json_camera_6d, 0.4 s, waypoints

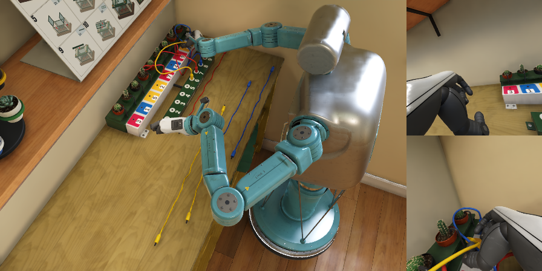R -92 -443 1739, -74 8 66, 40 -74 54, 11, tips 17 28 106, 17 66 108, 6 43 74. L -133 -19 1316, -29 21 93, 96 0 30, 27, tips 16 -18 106, 16 -76 108, 6 -44 74. Base. Camera 2035, 0 -58 -81
{"right": {"position": [-0.092, -0.443, 1.739], "rotation": [-0.536, -0.665, -0.521, 0.400, -0.743, 0.537], "gripper": 0.011, "thumb": [0.017, 0.028, 0.106], "index": [0.017, 0.066, 0.108], "middle": [0.006, 0.043, 0.074]}, "left": {"position": [-0.133, -0.019, 1.316], "rotation": [-0.060, -0.977, 0.202, 0.955, 0.002, 0.296], "gripper": 0.027, "thumb": [0.016, -0.018, 0.106], "index": [0.016, -0.076, 0.108], "middle": [0.006, -0.044, 0.074]}, "base": [0.000, 0.000, 0.000]}

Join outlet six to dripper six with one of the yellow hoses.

{"right": {"position": [-0.104, -0.446, 1.741], "rotation": [-0.536, -0.664, -0.521, 0.400, -0.743, 0.536], "gripper": 0.011, "thumb": [0.018, 0.028, 0.106], "index": [0.017, 0.066, 0.108], "middle": [0.006, 0.044, 0.074]}, "left": {"position": [-0.134, -0.019, 1.317], "rotation": [-0.061, -0.977, 0.202, 0.955, 0.002, 0.295], "gripper": 0.028, "thumb": [0.016, -0.018, 0.107], "index": [0.017, -0.076, 0.108], "middle": [0.006, -0.044, 0.074]}, "base": [0.000, 0.000, 0.000]}
